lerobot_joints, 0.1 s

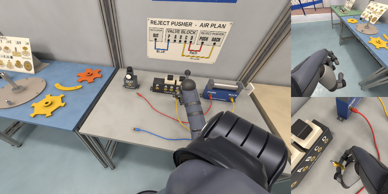R joints -2 21 41 108 9 -98 108, 386 -580 60, 66 7 -75, -52 -67 -52, 2, tips 19 34 106, 18 57 108, 7 45 62, -10 43 56, -22 42 51. L joints -23 58 38 130 62 -71 67, 437 384 238, 28 -52 -81, -82 -57 8, 14, tips 17 -26 107, 17 -68 108, 7 -43 74, -10 -40 66, -21 -39 60. Torso joints 781. Base. Head -42 45. Camera 110 -54 635, 52 -47 -71, -67 -74 0
{"right_j1.pos": -2.1, "right_j2.pos": 21.2, "right_j3.pos": 41.2, "right_j4.pos": 108.3, "right_j5.pos": 9.5, "right_j6.pos": -97.8, "right_j7.pos": 108.0, "right_grip.pos": 2, "right_thumb_x.pos": 18.8, "right_thumb_y.pos": 34.4, "right_thumb_z.pos": 105.7, "right_index_x.pos": 18.4, "right_index_y.pos": 57.4, "right_index_z.pos": 107.9, "right_middle_x.pos": 6.6, "right_middle_y.pos": 44.9, "right_middle_z.pos": 62.3, "right_ring_x.pos": -10.3, "right_ring_y.pos": 43.0, "right_ring_z.pos": 55.7, "right_little_x.pos": -22.0, "right_little_y.pos": 42.2, "right_little_z.pos": 50.6, "left_j1.pos": -23.3, "left_j2.pos": 57.6, "left_j3.pos": 37.9, "left_j4.pos": 130.5, "left_j5.pos": 62.2, "left_j6.pos": -71.4, "left_j7.pos": 67.5, "left_grip.pos": 15, "left_thumb_x.pos": 17.0, "left_thumb_y.pos": -26.1, "left_thumb_z.pos": 106.8, "left_index_x.pos": 17.3, "left_index_y.pos": -67.8, "left_index_z.pos": 107.7, "left_middle_x.pos": 6.6, "left_middle_y.pos": -43.1, "left_middle_z.pos": 73.7, "left_ring_x.pos": -10.0, "left_ring_y.pos": -39.9, "left_ring_z.pos": 65.8, "left_little_x.pos": -21.2, "left_little_y.pos": -38.6, "left_little_z.pos": 59.9, "t1.pos": 781.5, "forward.pos": 0.0, "left.pos": 0.0, "turn_left.pos": 0.0, "pan.pos": -42.2, "tilt.pos": 45.2}

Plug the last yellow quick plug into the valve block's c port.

{"right_j1.pos": 2.1, "right_j2.pos": 20.4, "right_j3.pos": 41.5, "right_j4.pos": 102.9, "right_j5.pos": 6.1, "right_j6.pos": -98.7, "right_j7.pos": 113.5, "right_grip.pos": 0, "right_thumb_x.pos": 20.8, "right_thumb_y.pos": 51.4, "right_thumb_z.pos": 95.7, "right_index_x.pos": 22.4, "right_index_y.pos": 40.4, "right_index_z.pos": 95.9, "right_middle_x.pos": 6.6, "right_middle_y.pos": 45.0, "right_middle_z.pos": 62.4, "right_ring_x.pos": -10.8, "right_ring_y.pos": 43.4, "right_ring_z.pos": 55.3, "right_little_x.pos": -21.6, "right_little_y.pos": 42.2, "right_little_z.pos": 50.5, "left_j1.pos": -23.4, "left_j2.pos": 57.5, "left_j3.pos": 38.0, "left_j4.pos": 130.5, "left_j5.pos": 62.2, "left_j6.pos": -71.4, "left_j7.pos": 67.4, "left_grip.pos": 15, "left_thumb_x.pos": 17.0, "left_thumb_y.pos": -25.9, "left_thumb_z.pos": 107.0, "left_index_x.pos": 17.2, "left_index_y.pos": -67.9, "left_index_z.pos": 107.7, "left_middle_x.pos": 6.6, "left_middle_y.pos": -43.4, "left_middle_z.pos": 73.4, "left_ring_x.pos": -10.1, "left_ring_y.pos": -39.8, "left_ring_z.pos": 65.8, "left_little_x.pos": -20.9, "left_little_y.pos": -38.7, "left_little_z.pos": 59.9, "t1.pos": 781.5, "forward.pos": -0.1, "left.pos": 0.0, "turn_left.pos": 0.0, "pan.pos": -42.0, "tilt.pos": 45.2}
